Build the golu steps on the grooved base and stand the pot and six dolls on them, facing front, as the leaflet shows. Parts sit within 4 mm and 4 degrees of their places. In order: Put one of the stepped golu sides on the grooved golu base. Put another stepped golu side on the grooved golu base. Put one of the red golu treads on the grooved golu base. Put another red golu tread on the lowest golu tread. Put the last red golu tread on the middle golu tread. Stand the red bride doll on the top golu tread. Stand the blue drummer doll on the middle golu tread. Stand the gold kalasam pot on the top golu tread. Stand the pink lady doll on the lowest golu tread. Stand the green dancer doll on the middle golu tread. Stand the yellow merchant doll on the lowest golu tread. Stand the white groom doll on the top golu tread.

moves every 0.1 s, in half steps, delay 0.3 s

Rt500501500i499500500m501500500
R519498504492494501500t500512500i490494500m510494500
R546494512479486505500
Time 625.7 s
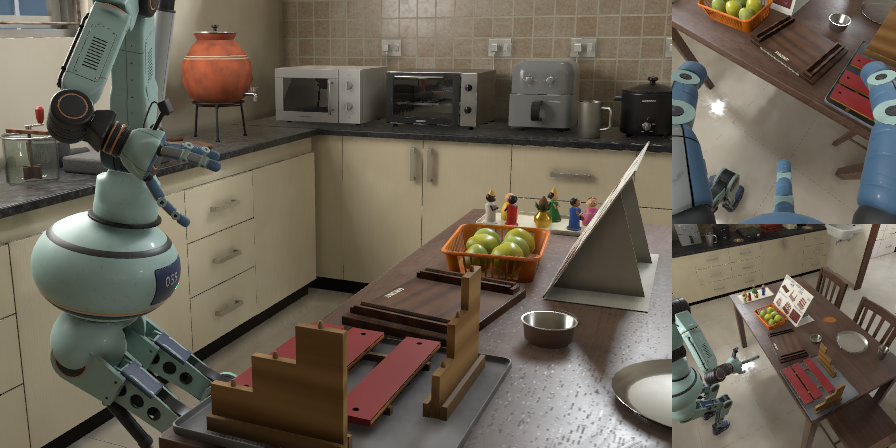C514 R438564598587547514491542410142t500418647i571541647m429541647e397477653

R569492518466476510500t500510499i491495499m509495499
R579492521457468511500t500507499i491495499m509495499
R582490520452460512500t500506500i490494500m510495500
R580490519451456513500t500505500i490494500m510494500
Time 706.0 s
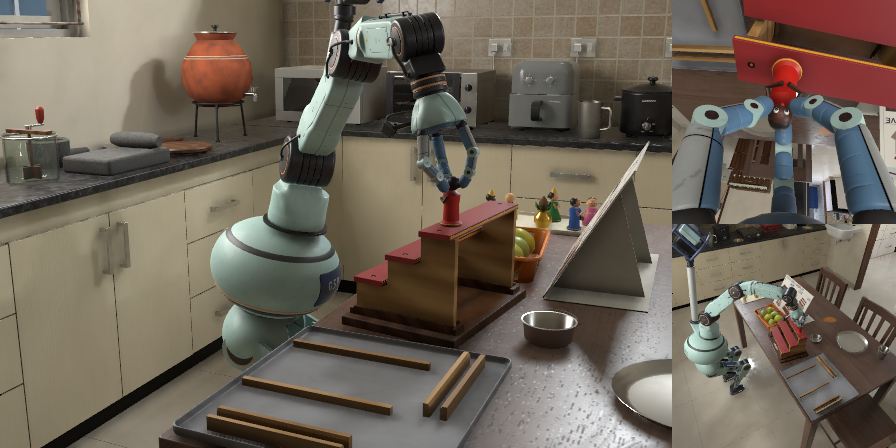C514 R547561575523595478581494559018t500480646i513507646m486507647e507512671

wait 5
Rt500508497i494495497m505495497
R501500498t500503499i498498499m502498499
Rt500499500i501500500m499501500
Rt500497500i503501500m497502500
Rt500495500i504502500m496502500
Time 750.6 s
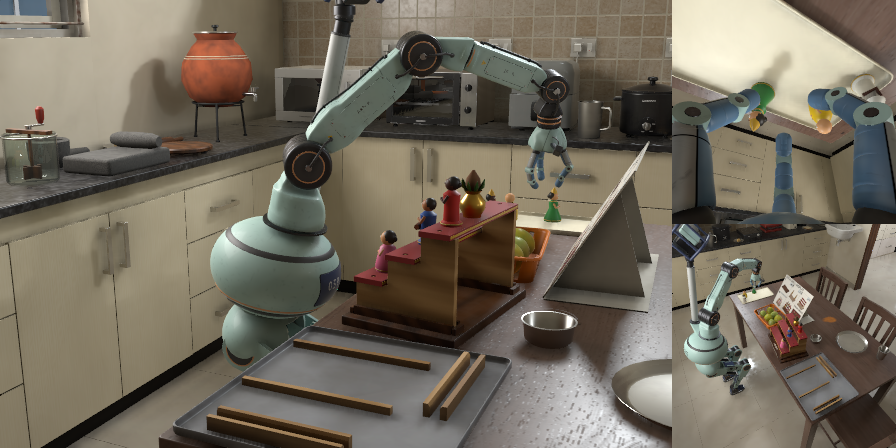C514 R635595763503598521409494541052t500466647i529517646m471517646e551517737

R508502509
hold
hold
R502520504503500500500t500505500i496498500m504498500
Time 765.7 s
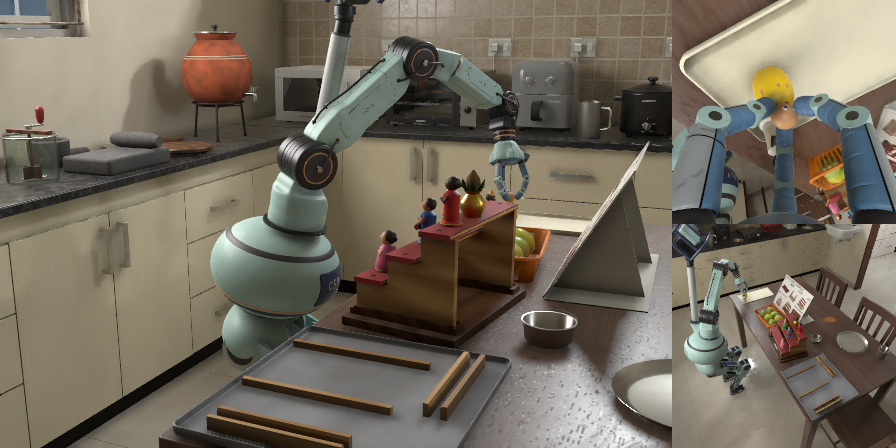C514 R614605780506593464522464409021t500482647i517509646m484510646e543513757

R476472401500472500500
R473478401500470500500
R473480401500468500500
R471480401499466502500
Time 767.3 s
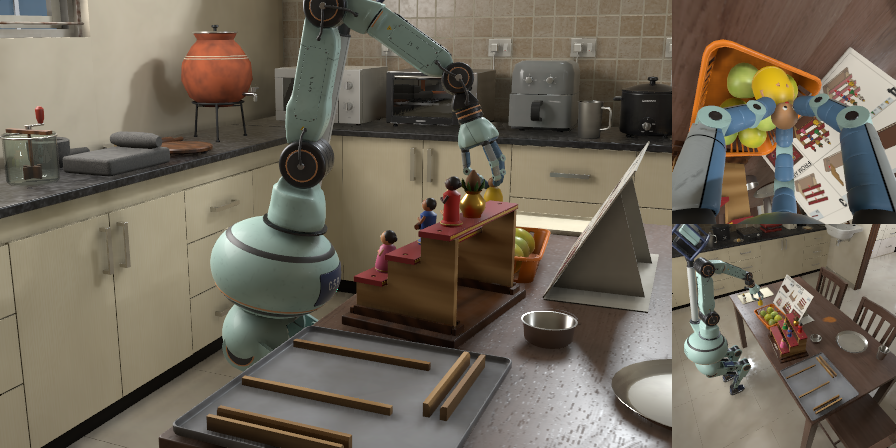C514 R585584700535593488590463476021t500482647i517509646m484510646e490483729

R441482415499454502500
R443486416499458502500
R442490413499458502500
R446494411499460502500i491494496m511494495
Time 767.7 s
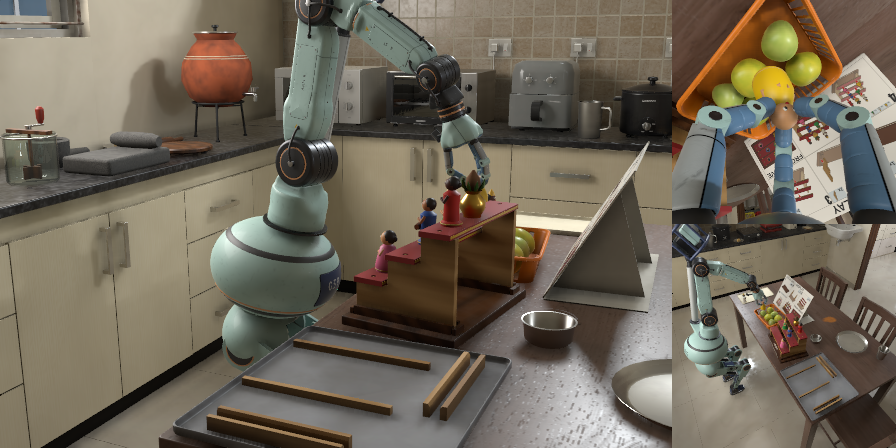C514 R572580681537593501593463507021t500482647i516510646m483509646e491484732

R447498407499460502500
R450504406499462502500
R453508406499464502500
R455512405498466503500
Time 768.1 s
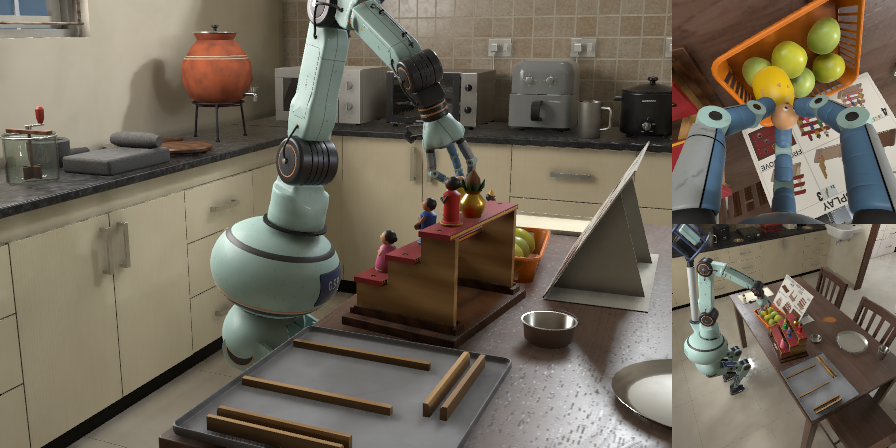C514 R560577662535593512586463535021t500482647i516510646m483509646e499486722

R455514405500470503500
R459516410500474503500
R463518418499478502500
R474524441499486502500
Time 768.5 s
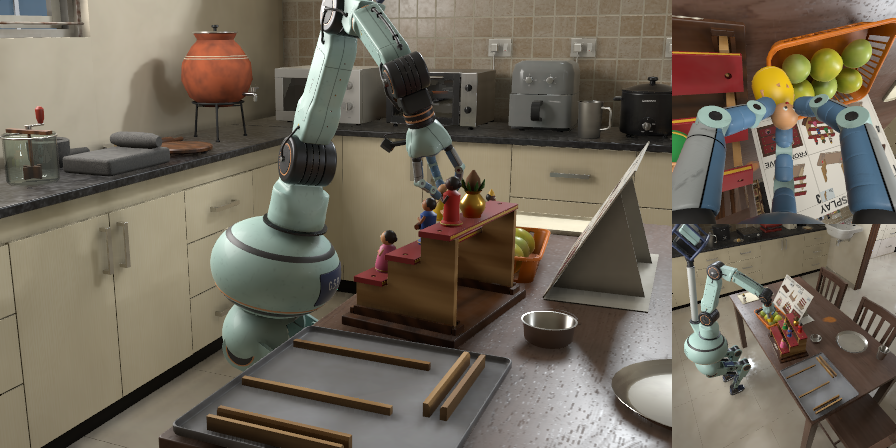C514 R549579642531593520574463557021t500482647i516510646m483510646e505491703

R483528465498492499500
R492518484
R496506495499500502500
hold
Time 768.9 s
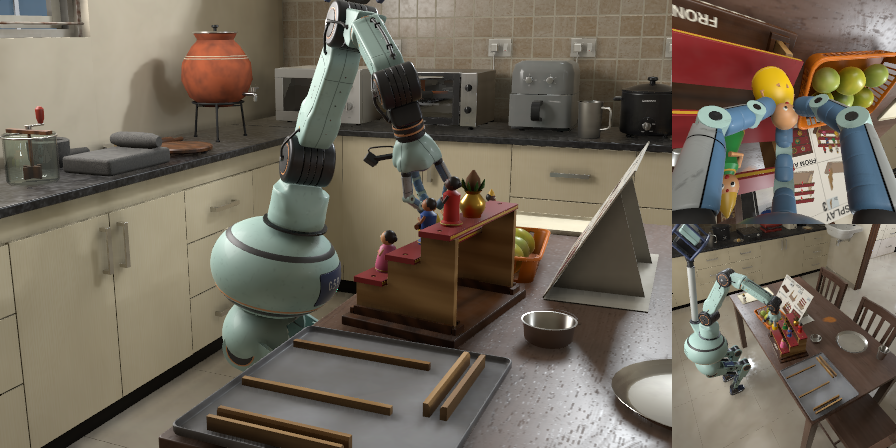C514 R542583626527593525565463566021t500482647i516510646m483510646e506498690

R502498501
hold
R503504500500498500500
R506508499
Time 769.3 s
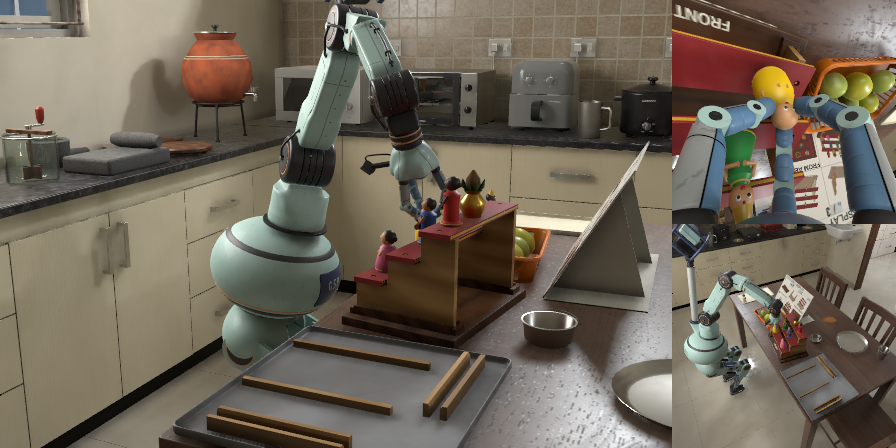C514 R541585625526593525565464567021t500482647i516510646m483510646e506498689

R507510500502498501500
R504508501502498501500
R502508501
R500506500
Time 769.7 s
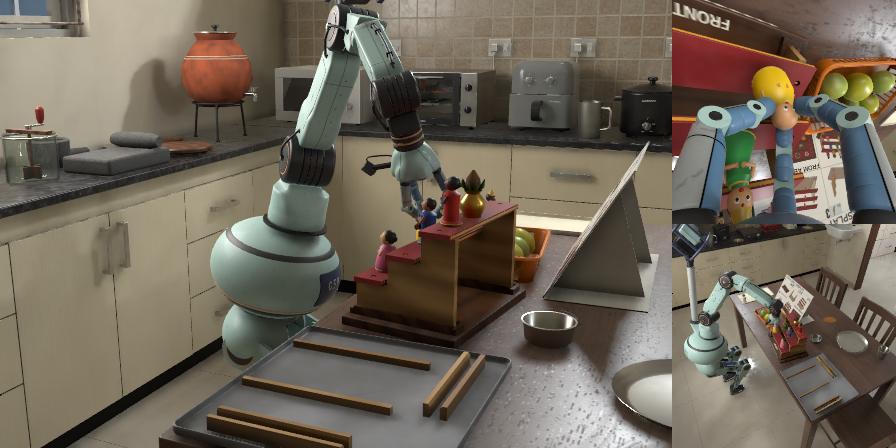C514 R542586625526593525564464568021t500482647i516510646m483510646e506499688

R500504500
R500504500
hold
R500502500
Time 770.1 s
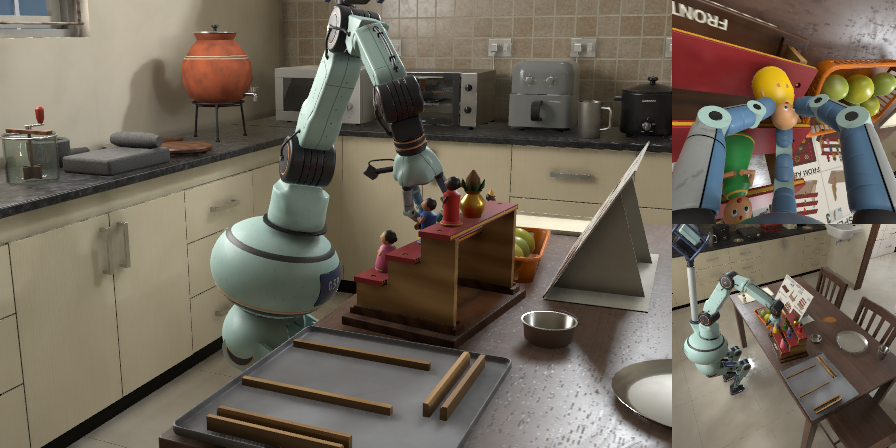C514 R543588625525593526564464568021t500482647i516510646m483510646e507499688

R498502499
R498504499
R500504500
R500498500
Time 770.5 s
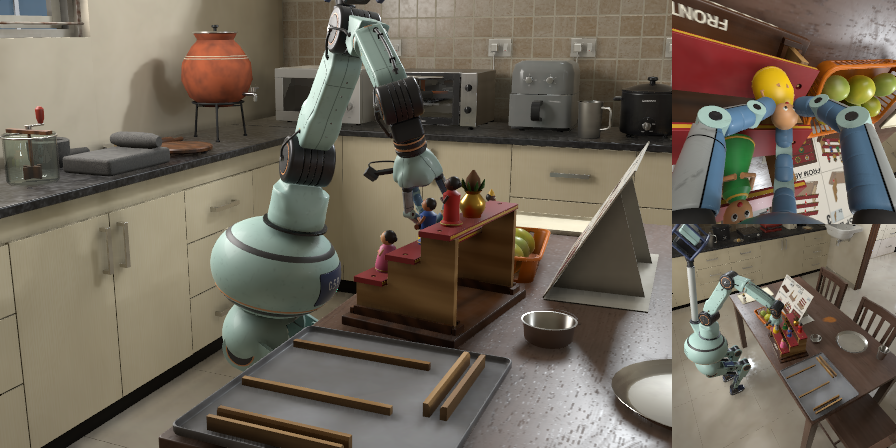C514 R543588625526593526564464568021t500482647i516510646m483510646e507499688

hold
R500500500
hold
hold
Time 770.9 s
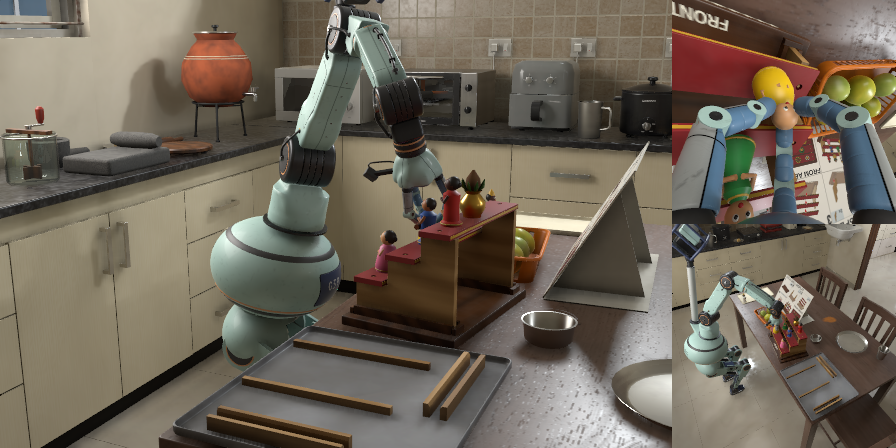C514 R543588625526593526564464568022t500482647i516510646m483510647e507499688

hold
Rt500506498i494496497m508496497
Rt500501499i498499499m502499499
Rt500498500i501501500m499501500
Rt500497500i503502500m497502500
Rt500493500i506503500m495503500
Rt500492500i507504500m493504500
Ri504502500m496502500
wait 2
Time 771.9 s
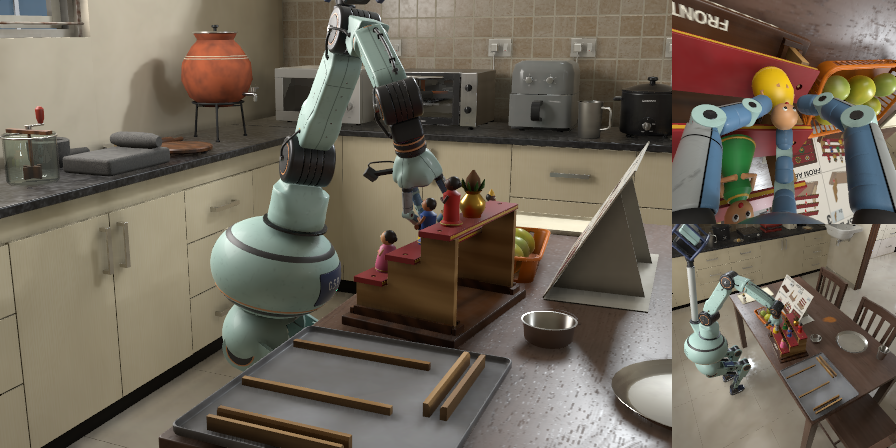C514 R543588625526593526564464568035t500475647i522513646m478513647e507499688

hold
R497470498t500494500i506503500m494503500
R494442498500498500500
R506442522497490500500
R522460551497484500500
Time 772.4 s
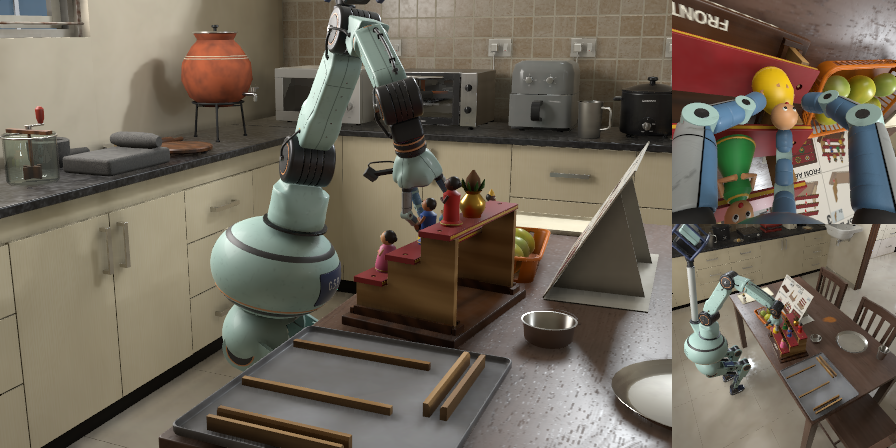C514 R542586625526593526564464568042t500471647i525514646m475514647e506499688

R533482576496478499500
R536502589496472499500
R540512594496468499500
R543514594496466499500
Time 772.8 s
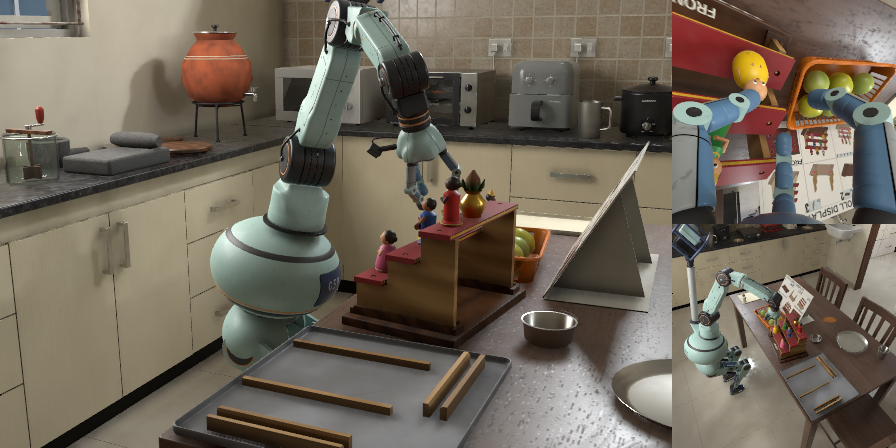C514 R546577635523594526556466576051t500466647i529517646m471517647e506494698

R542514595496464499500
R541514597497462498500
R541514597497460498500
R540514594497458498500
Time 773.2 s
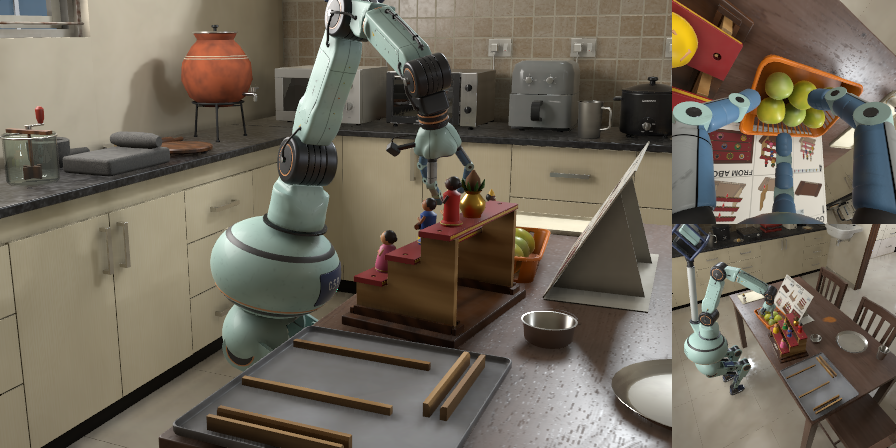C514 R555580656516595527534469589052t500466647i529517646m470517647e506490710

R542514595497456498500
R542514595500456497500
R542514595500456497500
R541516597500454497500
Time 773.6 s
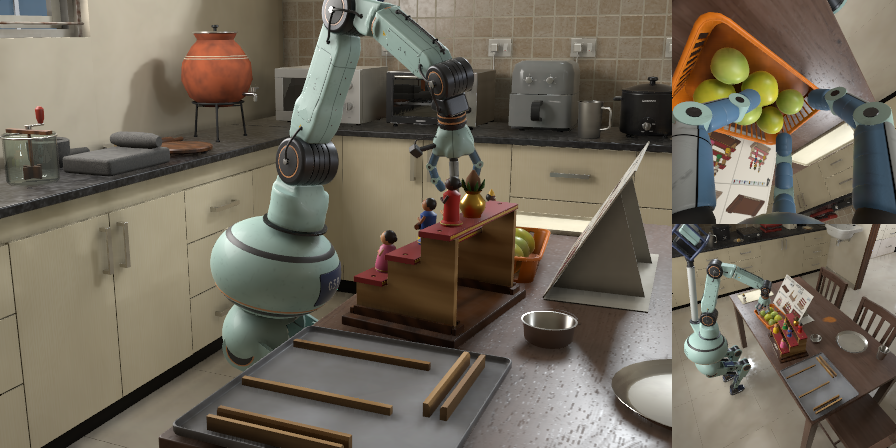C514 R564583677508596528504472596052t500466647i529517646m470517647e505488718

R542516598502454497500
R543516594504456495500
R543516596505454496500
R542514595505456496500
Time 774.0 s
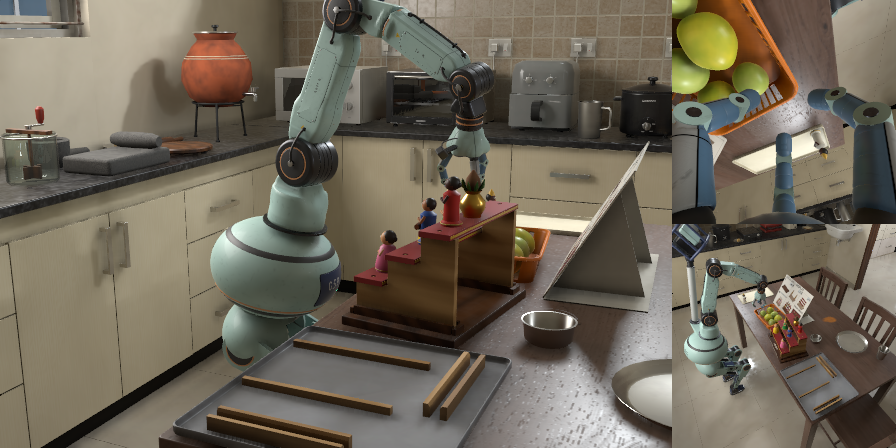C514 R573587698500596529471473592052t500466647i529517646m470517647e506488720

R542514595505458496500
R540516594507460498500
R542516595508460496500
R543516594508464496500
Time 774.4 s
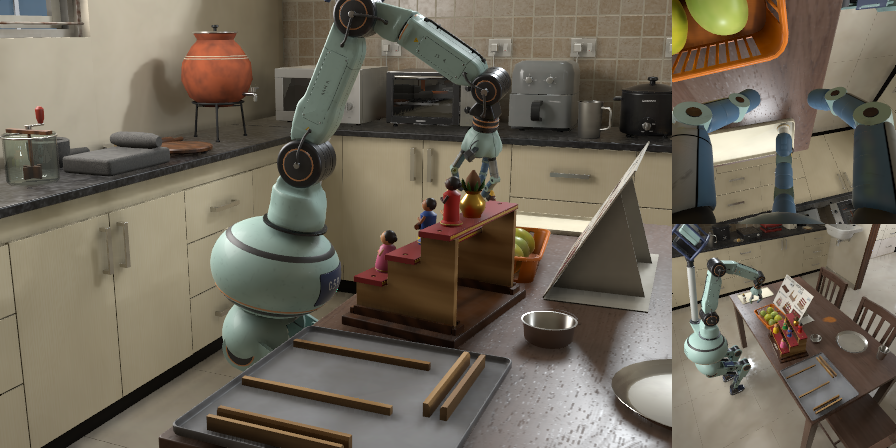C514 R582590719492595530441472576052t500466647i529517646m470517647e513490721

R543516596508466496500
R542516595508468496500
R540516594507472498500
R539514588507476498500
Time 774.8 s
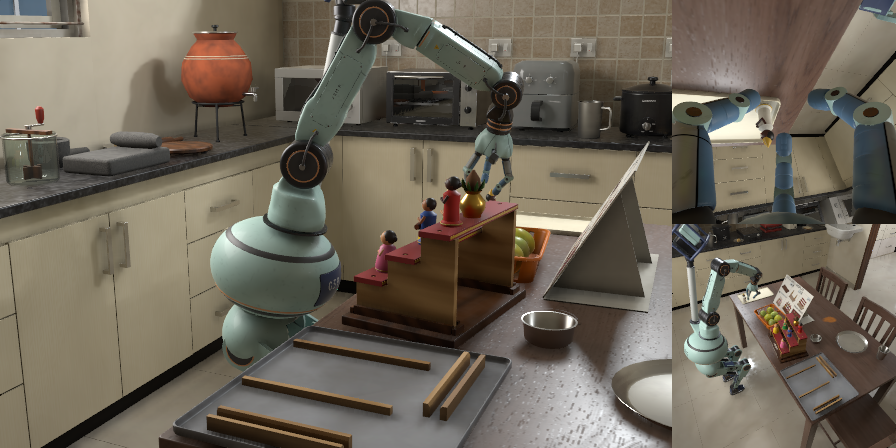C514 R591593740485594531421470554052t500466647i529517646m470517647e523494724

R535512578507482498500
R526510559506488499500
R514506532504494498500
hold
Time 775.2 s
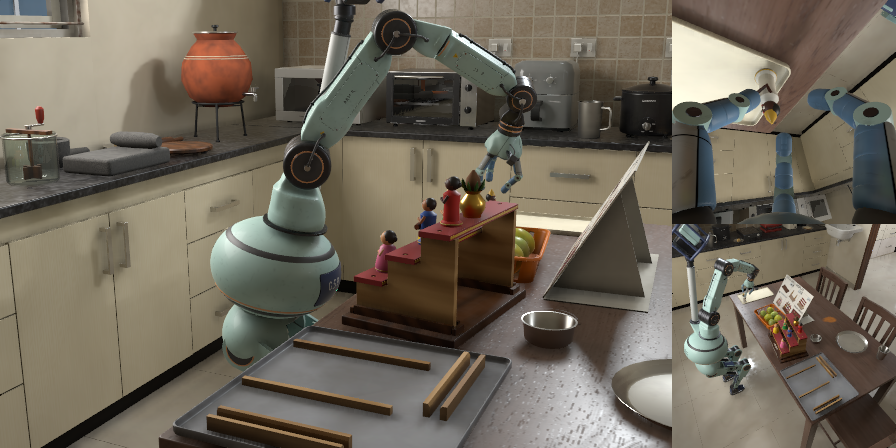C514 R599596760480593531412469537052t500466647i529517646m470517647e533501730

hold
hold
R499516502t500506500i496498500m505497500
R497532508
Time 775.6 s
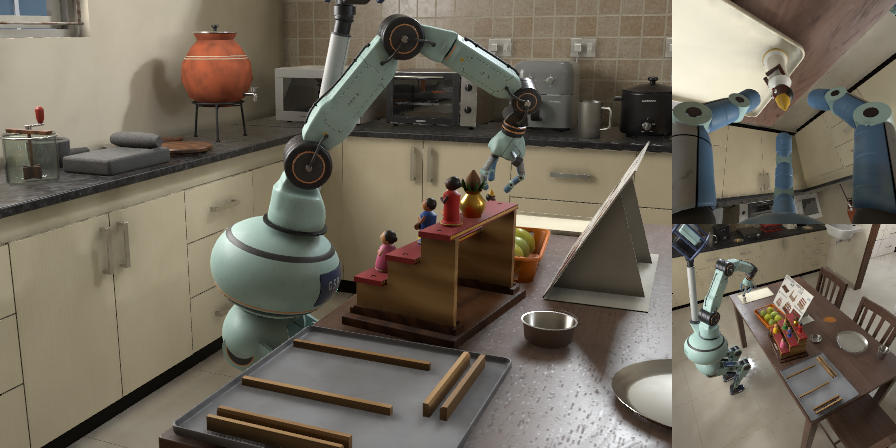C514 R600597764480593532411469534052t500466647i529517646m470517647e535502731

R496538509t500506500i496498500
R496534509t500506500i496498500m505497500
R494524508t500505500i496498500m505497500
R495516506t500506500i496498500m505497500
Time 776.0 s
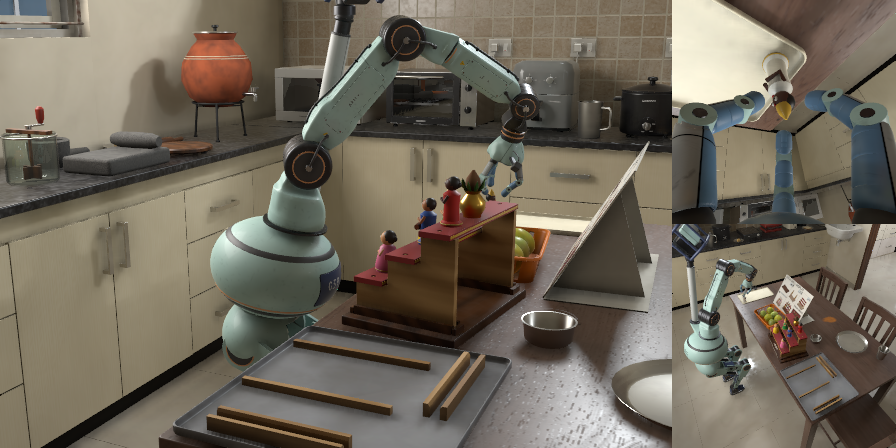C514 R600603765480593532411469534042t500472647i526515646m475514647e537503732

R500508503t500505500i496498500m505497500
Rt500505500i496498500m505497500
R500500500t500505500i496498500m505497500
Rt500505500i496497500m505497500
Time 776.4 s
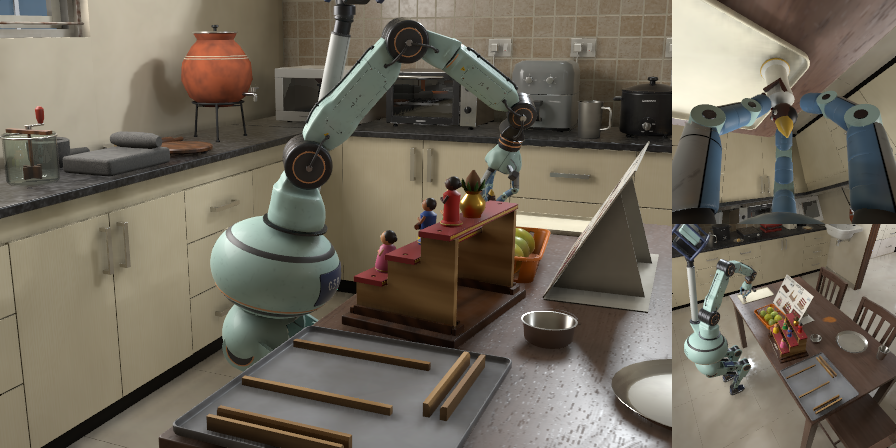C514 R599606766480593532411469534029t500479647i521513646m480511647e538504733

Rt500501499i496497500m501500499
Rt500500499i496497500
Rt500502499i499500500m502498499
Rt500506498i497498498m507495497
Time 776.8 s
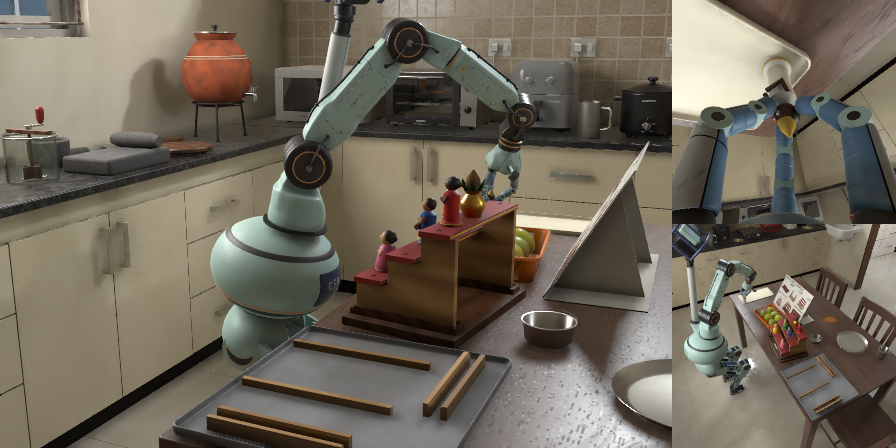C514 R599606766481593532411469534021t500483647i517510647m484510648e538504733

Rt500509497i493496496m511493496
hold
Rm509494496
hold
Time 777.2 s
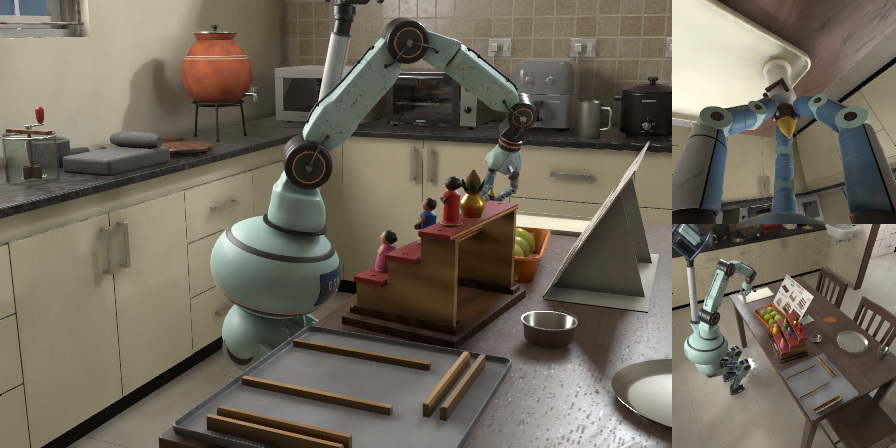C514 R599606766480593532411469534019t500484647i516509646m484510647e538504733

Ri492496496m509493495
hold
R500496497500502500500m510493495
R498478486500504500500
R492456470500508500500
R487446443500520500500
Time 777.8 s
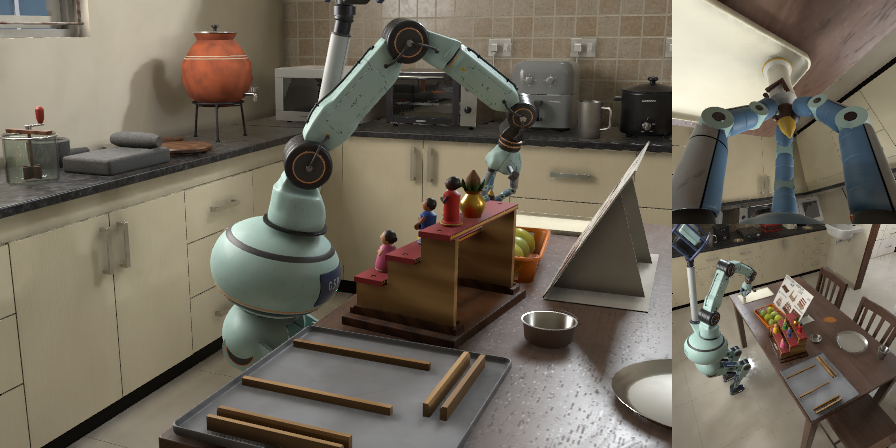C514 R599606766481593532411469534019t500484647i516509646m485510647e538504732

R482450420500532500500
R481454407500542500500
R481458407499548502500
R480458406499554502500t500509496i491495495m511492494
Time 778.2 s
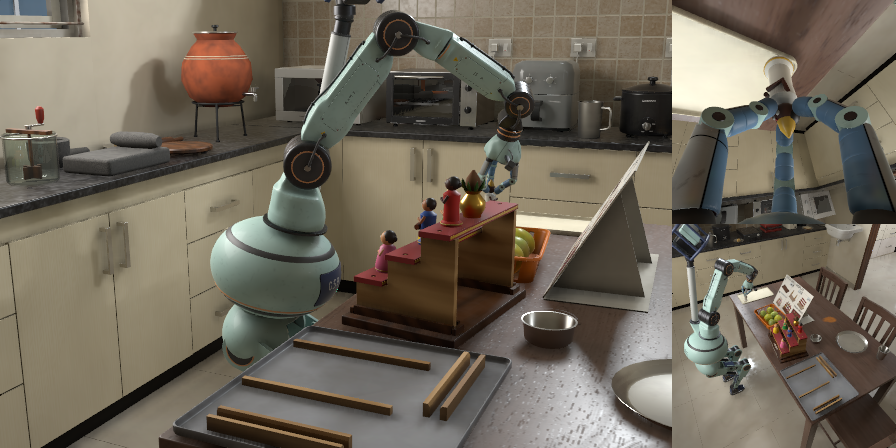C514 R597596754486593535417470547019t500484647i516509646m485510647e529498727

R480458406499556502500i490495495m512492494
R479456403497562500500
R480458406498564499500
R479460410500566500500
